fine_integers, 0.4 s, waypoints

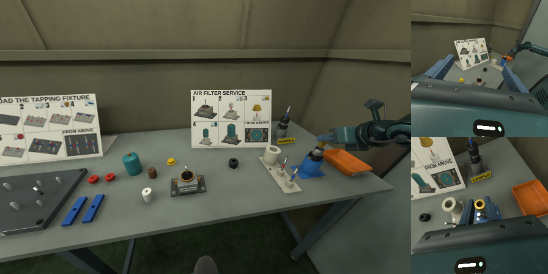R 533 -434 172, 78 4 -62, 4 -100 -1, 24. L 278 279 384, 74 -67 -7, -68 -73 -12, 110. Base. Head 0 33. Camera 118 0 446, 84 0 -54, 0 -100 0
53297,-43429,17217,-28040,-451,-13576,2366,27783,27856,38443,18512,-8450,18048,11000,0,0,0,17,5751

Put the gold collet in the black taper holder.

53397,-43714,17217,-28147,-389,-13625,20,27786,27877,38438,18513,-8448,18048,11000,-16,-16,0,18,5744
